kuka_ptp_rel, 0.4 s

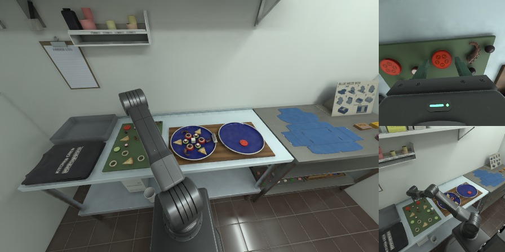R joints -26 72 36 0 71 26, 739 254 39, 0 0 -100, 0 -100 0, 65. Torso joints 520. Base. Head -7 42. Camera -84 -8 718, 74 -9 -67, -12 -99 0

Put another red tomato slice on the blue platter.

PTP_REL {A1 0.08, A2 0.64, A3 0.55, A4 0.42, A5 -1.39, A6 -0.22}
